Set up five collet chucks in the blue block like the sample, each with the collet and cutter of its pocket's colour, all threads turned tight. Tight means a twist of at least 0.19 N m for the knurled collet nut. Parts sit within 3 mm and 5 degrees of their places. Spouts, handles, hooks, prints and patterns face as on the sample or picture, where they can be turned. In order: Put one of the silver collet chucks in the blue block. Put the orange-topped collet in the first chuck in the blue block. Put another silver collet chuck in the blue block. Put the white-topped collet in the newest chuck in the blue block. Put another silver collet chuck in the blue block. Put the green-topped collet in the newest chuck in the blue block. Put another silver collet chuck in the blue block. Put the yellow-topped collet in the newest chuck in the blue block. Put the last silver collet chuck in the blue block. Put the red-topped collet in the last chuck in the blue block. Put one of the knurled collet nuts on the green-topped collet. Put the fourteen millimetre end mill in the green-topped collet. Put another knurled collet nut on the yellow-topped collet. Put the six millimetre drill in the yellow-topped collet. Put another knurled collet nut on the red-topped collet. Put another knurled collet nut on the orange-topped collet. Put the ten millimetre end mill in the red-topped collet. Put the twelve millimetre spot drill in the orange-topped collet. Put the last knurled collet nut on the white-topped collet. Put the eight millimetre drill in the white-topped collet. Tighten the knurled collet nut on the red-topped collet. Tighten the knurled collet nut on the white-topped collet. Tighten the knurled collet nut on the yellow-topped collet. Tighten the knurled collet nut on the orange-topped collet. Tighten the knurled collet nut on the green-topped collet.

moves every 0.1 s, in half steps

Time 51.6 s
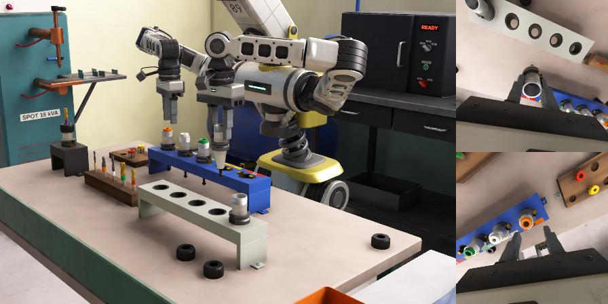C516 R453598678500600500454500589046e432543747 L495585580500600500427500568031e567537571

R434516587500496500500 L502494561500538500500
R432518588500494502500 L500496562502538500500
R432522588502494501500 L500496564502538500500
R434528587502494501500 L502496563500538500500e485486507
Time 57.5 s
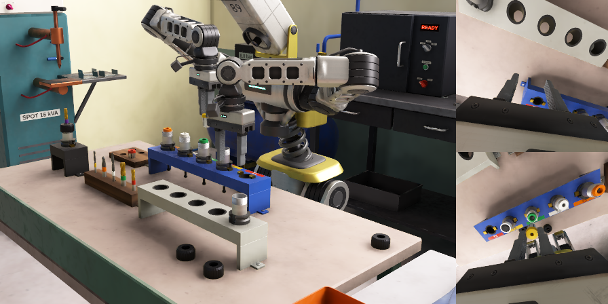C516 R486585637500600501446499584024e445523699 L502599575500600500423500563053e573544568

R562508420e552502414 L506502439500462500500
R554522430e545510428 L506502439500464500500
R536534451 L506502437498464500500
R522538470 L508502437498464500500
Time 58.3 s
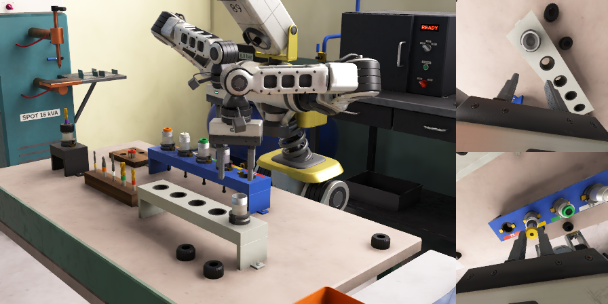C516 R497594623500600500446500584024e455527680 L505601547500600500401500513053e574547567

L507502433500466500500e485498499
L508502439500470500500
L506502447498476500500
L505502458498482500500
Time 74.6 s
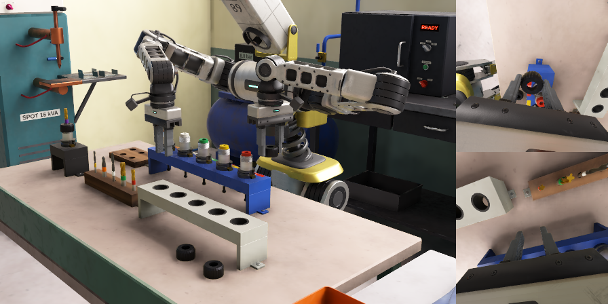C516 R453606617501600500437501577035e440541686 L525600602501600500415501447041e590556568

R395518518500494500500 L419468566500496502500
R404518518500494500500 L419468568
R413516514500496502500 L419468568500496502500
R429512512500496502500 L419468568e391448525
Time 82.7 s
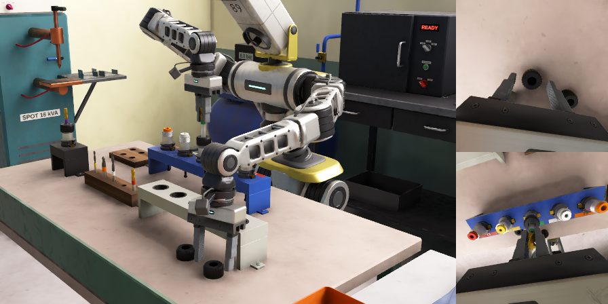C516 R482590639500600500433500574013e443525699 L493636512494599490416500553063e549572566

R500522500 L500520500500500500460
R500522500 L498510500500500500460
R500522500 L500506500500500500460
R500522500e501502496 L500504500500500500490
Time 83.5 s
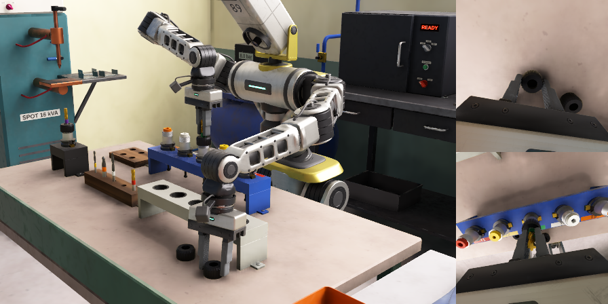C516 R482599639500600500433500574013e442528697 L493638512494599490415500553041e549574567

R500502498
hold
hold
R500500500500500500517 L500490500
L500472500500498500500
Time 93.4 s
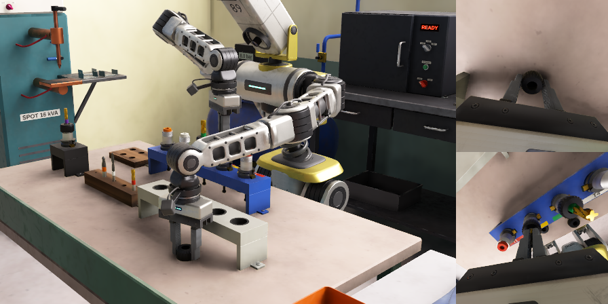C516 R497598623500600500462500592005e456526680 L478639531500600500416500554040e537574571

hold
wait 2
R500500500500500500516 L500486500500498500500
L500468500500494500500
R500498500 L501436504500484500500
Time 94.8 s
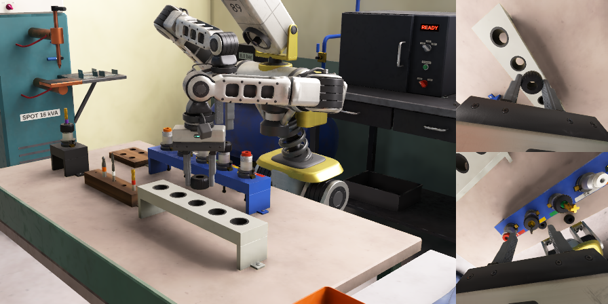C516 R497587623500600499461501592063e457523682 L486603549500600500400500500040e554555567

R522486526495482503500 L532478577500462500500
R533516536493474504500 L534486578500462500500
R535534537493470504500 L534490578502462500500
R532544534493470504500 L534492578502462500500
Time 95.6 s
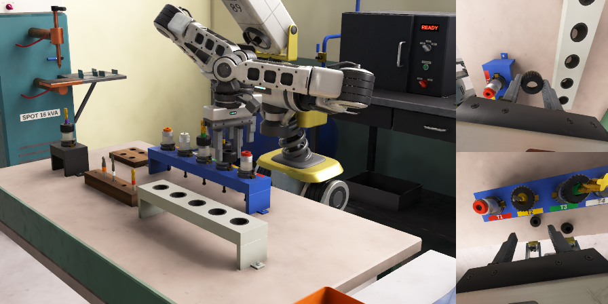C516 R508603635496599488426505567063e456523683 L501598583500600500415500447040e570552566

R511564512494466508500 L536490586500462500500
R508566508492466508500 L538490584500466500500
R505568505492468508500 L534492578502470500500
R503566503494470508500 L527494566502474500500
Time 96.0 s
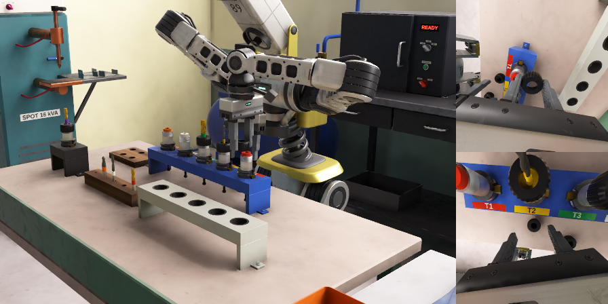C516 R510617636494598481411503546063e458526678 L509596600500600500430500429040e573549567

R502560501496474507500e518514473 L520494551502480500500
R502550501496478507500 L514496534502488500500
R500540500495484505500 L509498521500494500500
R500530500499490502500
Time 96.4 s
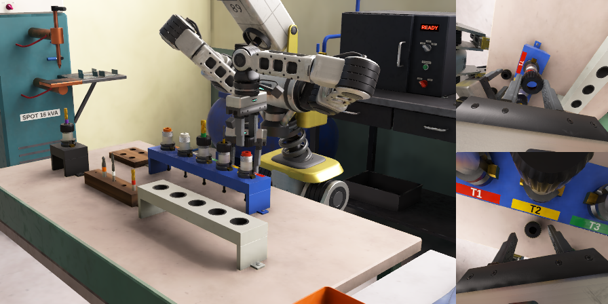C516 R510627637493597477405501532063e462529672 L512596606500600500436500423040e572547568

R500518500499494502500 L499498504
R500508498
R500502500500498500500
hold
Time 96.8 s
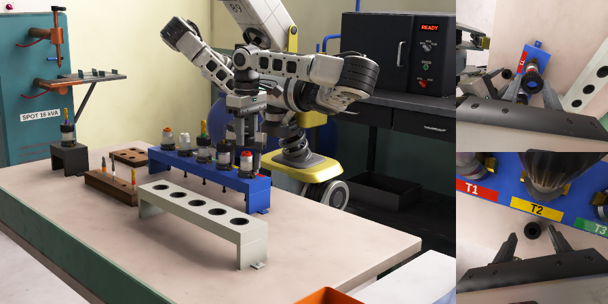C516 R510629637493597477405500530063e462531671 L511596606500600500436500423040e572546568

hold
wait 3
R500510500 L502510500
R500522500 L502520500500498500500
R500532500 L500528500
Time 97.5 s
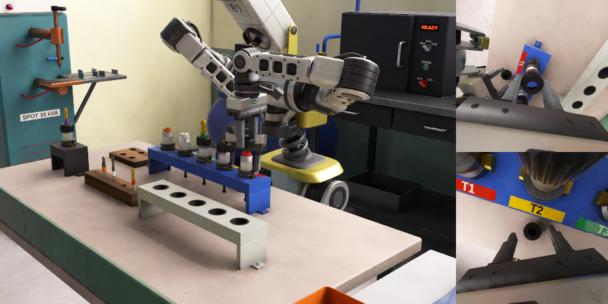C516 R510631637493597477405500530063e463532670 L512598606500600500436500423040e572547567

R500534500 L500530500
R500530500 L500526500
R500520500500500500460e497520488 L500520500
R500510500500500500460e494516493 L500514500
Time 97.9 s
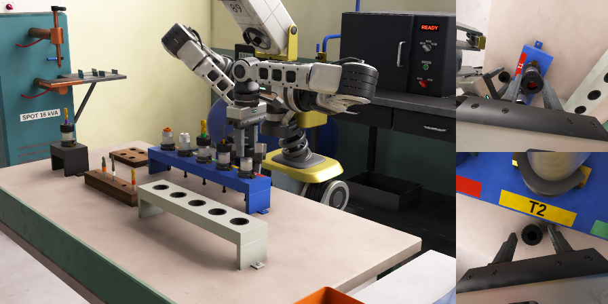C516 R510637637493597477405500530052e463536667 L512603606500600500436500423040e572550567

R500504500500500500460 L500512500
R500502500500500500490
R500502500500500500490
R500502500500500500490
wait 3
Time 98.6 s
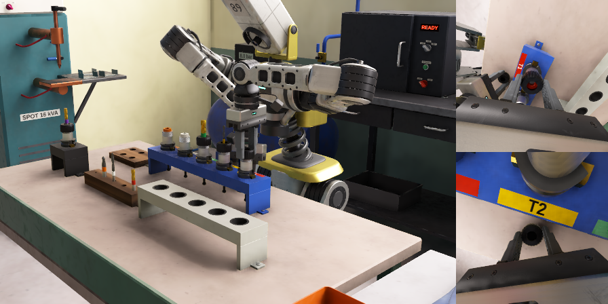C516 R510638637493597477405500530041e463537666 L512604606500600500436500423040e572550566

L500502500502500500516
R500500500500502500500
R500490500 L500500500
R500474500500506500500
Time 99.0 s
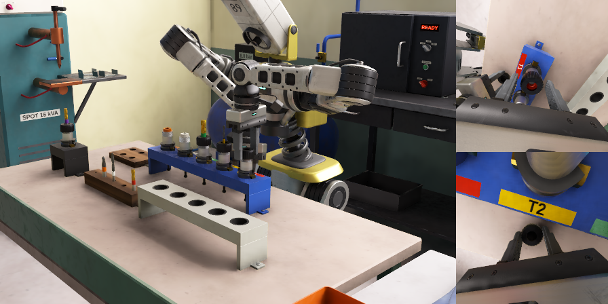C516 R510636637492597477405500531041e463536667 L512605606500600500436500423056e572550566

R498454500501516498500 L500494500
R495440503503526495500 L500492500
R493434506505532495500 L500480500
R490436509505536495500 L498470500500502500475
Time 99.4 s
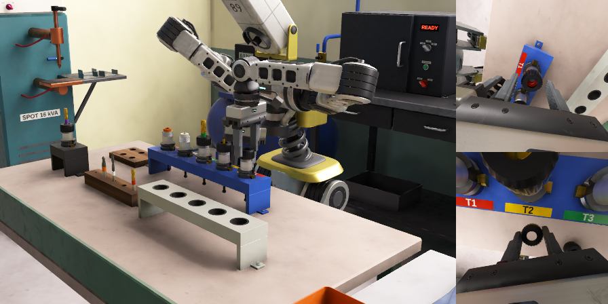C516 R509624638491598481413502549041e460531672 L512601606500600500436500423056e572550567

R488438509503536495500 L488468501500510500500
R484442510503536497500 L472474502500518500500e473478506
R478446513505536497500 L453486503500526498500
R476448514503536497500 L439498504500534500500
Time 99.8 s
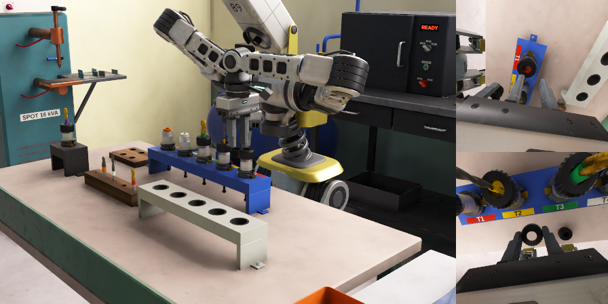C516 R506613640490598486427502568041e456525680 L506597607500600500428500431031e566546568

R471452515503536497500e487474542 L435506505500538500500
R469458517503536497500 L437510504498538500500
R466462520504536499500 L441512503500538500500
R464466523504536499500 L441514503500538502500
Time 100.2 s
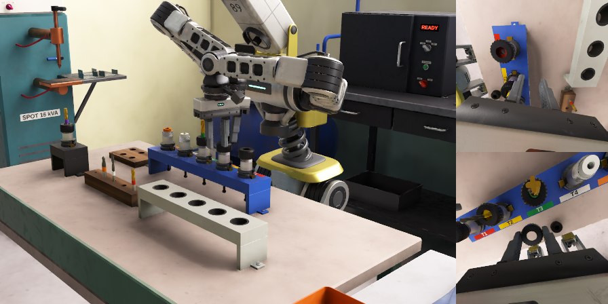C516 R499603644489599491448502585041e453521689 L493599608501600500411501454031e553546569

R460470524502536500500 L443514503500538502500
R458476524502536501500 L445514502500538502500
R456480524502536501500 L446514504500538500500
R455484527502538501500 L445514502500538500500
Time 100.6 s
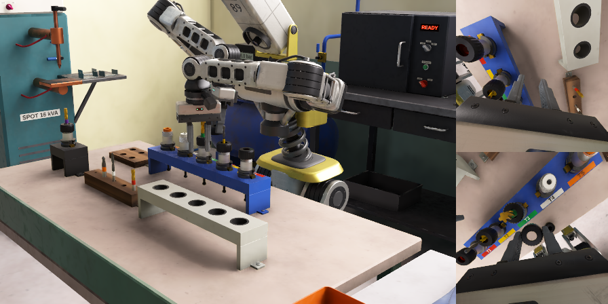C516 R490597649487599497476500597041e450518698 L479602609501600500401501484031e542549572

R453486527502538501500e490490545 L448512504500538500500
R453488527502536501500e492492545 L448512504500538502500
R453488527502536501500e491494543 L447514502500538502500
R451488528503536503500 L445514502500538502500
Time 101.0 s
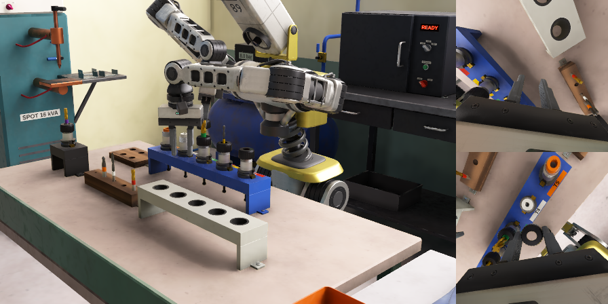C516 R479595656485599502504498600041e447517708 L468605609501600501401500513031e533552576

R451488528503536503500 L446514504500538500500
R451488530501536504500 L446514504498538500500
R449488530501536506500 L445514502498538500500
R448490531501536506500 L445514502500538502500
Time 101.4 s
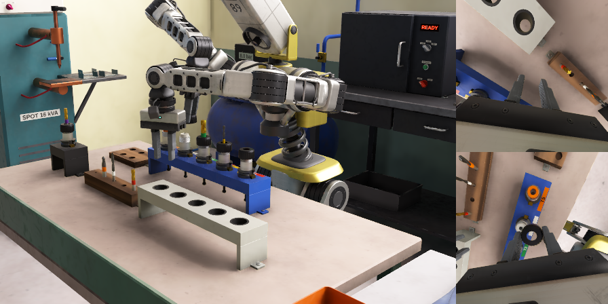C516 R469593662484598508530498595041e445517717 L456608610501600500408501540031e523555581

R447492529501536506500e497500542 L441516503500540502500
R446492531501536506500e499500541 L439516504500538500500
R448496531501532506500 L442514505500536500500
R451500528501528506500 L445512502500532502500
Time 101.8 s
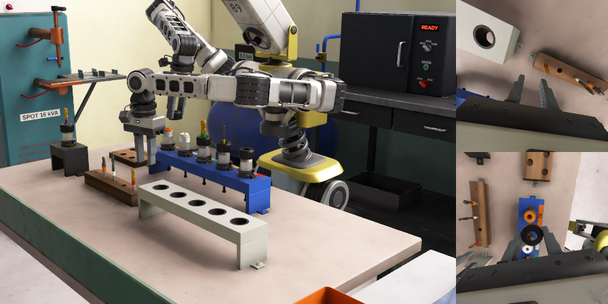C516 R457592669483598513553499585041e444518726 L443611611501600501423500563031e513558590

R460508522501524506500 L453512503499526502500
R471512515501518506500 L464510502498520500500
R484512510501512504500 L476506501500514500500
R493510504 L485504499500508500500
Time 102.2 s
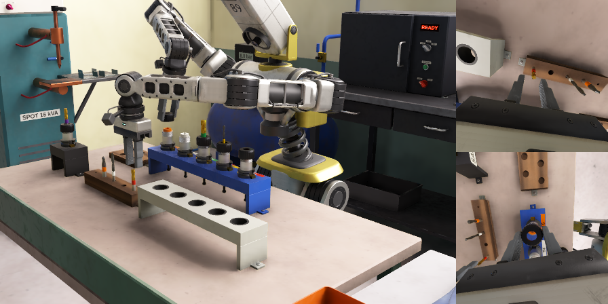C516 R452594672481597516563500578041e443519729 L436613612501600500432500573031e507560597

R498506500498504500500 L492502500
hold
R500500502500500500500 L498500500500500502500
hold
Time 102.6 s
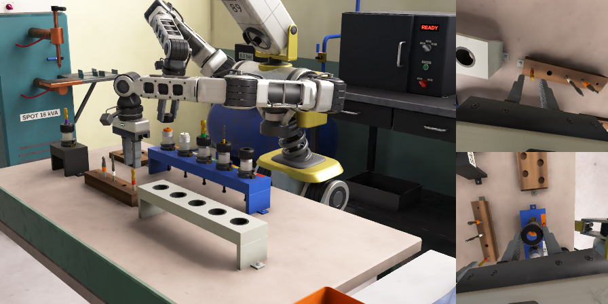C516 R452595672481597515564500577041e442520730 L436613612500600500432500574031e506560598

hold
hold
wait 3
R500510500 L502514500
R502520500 L502528500
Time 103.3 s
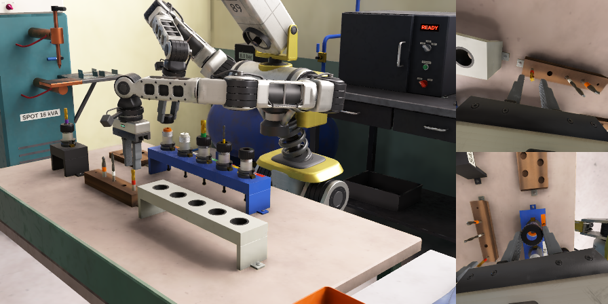C516 R452596672481597515564500577041e442520729 L436615612500600500432500574031e507561598

R502528500 L500544500
R500530498e497502486 L500550500
R500526500 L500542502
R500518500 L500526500500500500469
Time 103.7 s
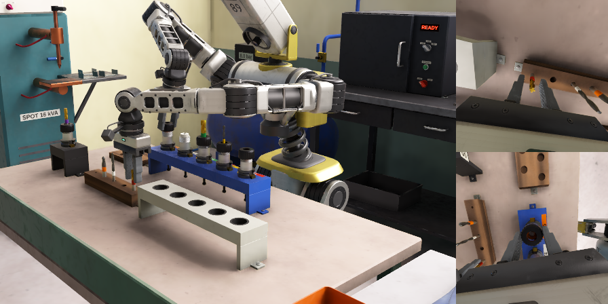C516 R452602672481597515564500577041e441521727 L436624612500600500432500574031e506565597

R500514500 L500514500
R500512500
hold
hold
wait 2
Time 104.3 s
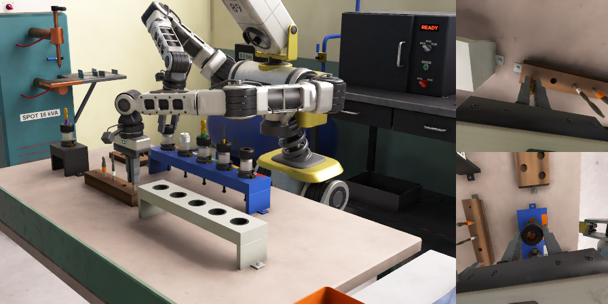C516 R452604672481597515564500577041e440521726 L436625612500600500432500573009e506566598

R500502500500500500516 L500490500
R500500500 L500474500
L500452500
R502494501 L500430500
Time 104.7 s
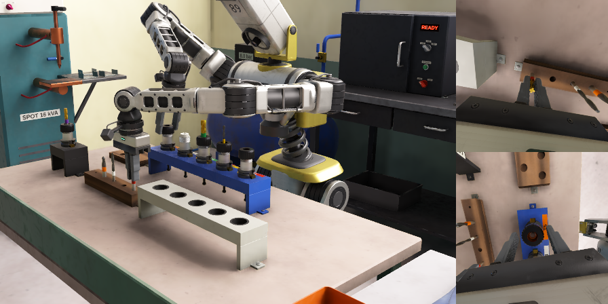C516 R452604672482597515564500577057e440522726 L436621612500600501432500574010e506565597

R502492501 L504422499
R500492500 L510424498
R502480501 L536424498
R502470500500498500476 L567424495
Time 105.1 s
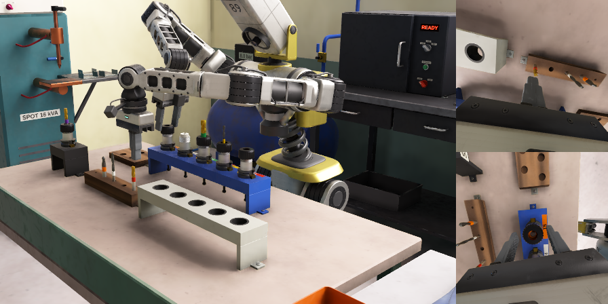C516 R452601672482597515564500577057e441521727 L438608611499600500432499573000e509557595

R492470494501492498500 L585452495e562466439
R488486493501492498500 L556480495e542478461
L522498499
R498500500
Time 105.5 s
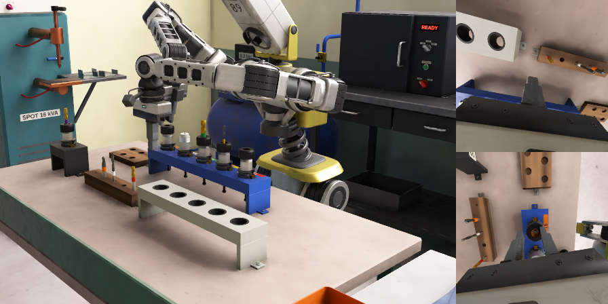C516 R451597671482597515561499580033e441521728 L450601611499600500432499574000e518552586

hold
hold
hold
L490506500500500500531
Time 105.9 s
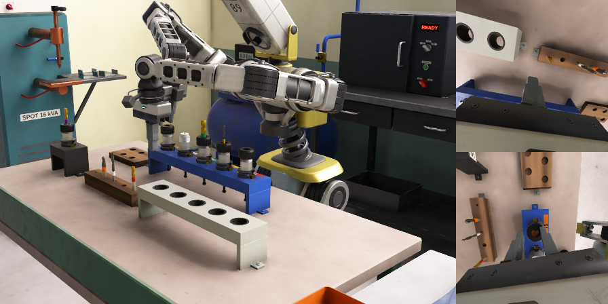C516 R450597671482597515561499580033e441521728 L450602611500600500432500574000e518553586

L478514501
L460526505
L450534505
L450532505
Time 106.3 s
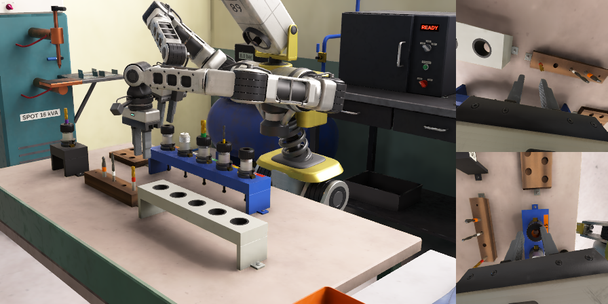C516 R450597671482597515561499580033e441521728 L441608612500600500432500573031e512556592

L460526503
L474518502
L486512501498502500500
L492504500
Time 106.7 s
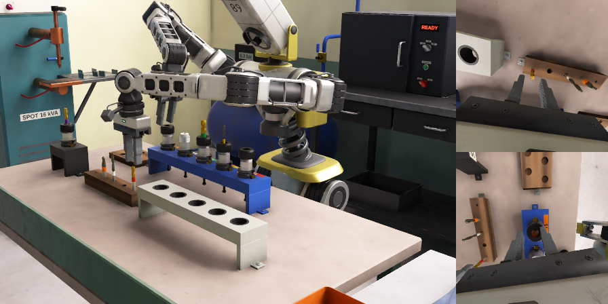C516 R450597671482597515561499580033e441521728 L436611612500600500433500574031e507559598

L496500499500500500500
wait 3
L500500500
hold
hold
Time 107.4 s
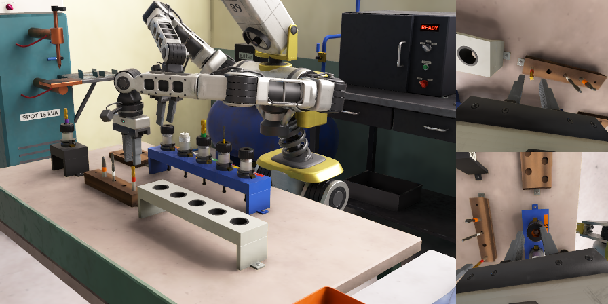C516 R450597671482597515561499580033e441521728 L436611612500600500433500574031e506559599

L500514500
L500528500
L500544500
L500550500
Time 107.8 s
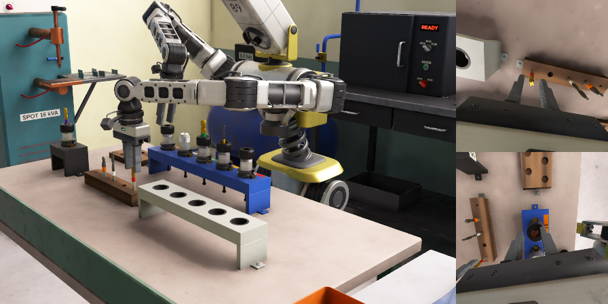C516 R450597671482597515561499580033e441521728 L436616612500600500432500574031e506561598

L500542500
L500526500500500500469
L500512500
L500506500
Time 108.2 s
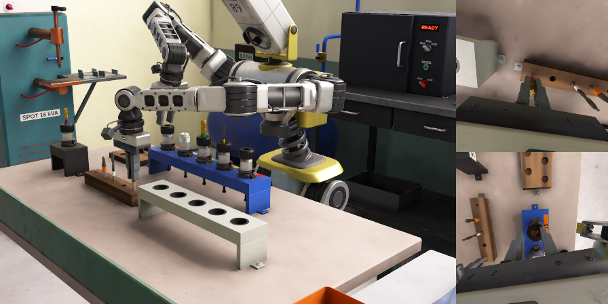C516 R450597671482597515561499580033e441521728 L436623612500600500432500574009e506565598

hold
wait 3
R495494495500494498500 L500490500
R488488491501488496500 L500476500
R476490483501482494500 L500454500
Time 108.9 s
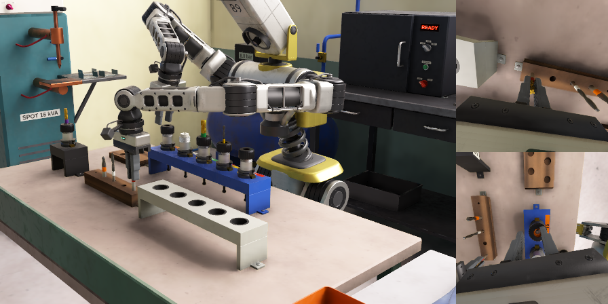C516 R449596670483597514557498582033e441522729 L436623612501600500433500574009e506564598

R466498475501474494500 L500430500
R460508470500468492500 L502420500
R457514467502464491500 L508424500
R458516469500462492500 L534408498
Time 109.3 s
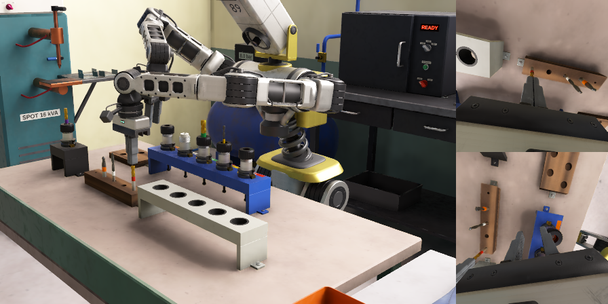C516 R441597664486598512538494592033e436527726 L436609612500600500432500574000e507557598

R458518469500462492500e484522485 L563450498
R467516475500472492500 L560480494
R485508487 L534498498
R496502499498496500500
